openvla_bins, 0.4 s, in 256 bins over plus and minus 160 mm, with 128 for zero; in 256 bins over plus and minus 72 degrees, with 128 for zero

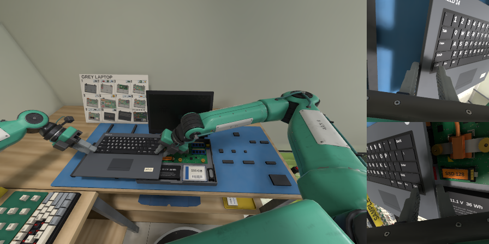R -96 134 536, -61 58 54, 79 48 38, 28. L -411 126 545, 60 61 51, 80 -44 -42, 30. Base. Camera 1341, 0 -75 -66

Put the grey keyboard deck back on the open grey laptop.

199 128 128 128 128 128 62 199 129 128 128 128 128 66 128 128 128
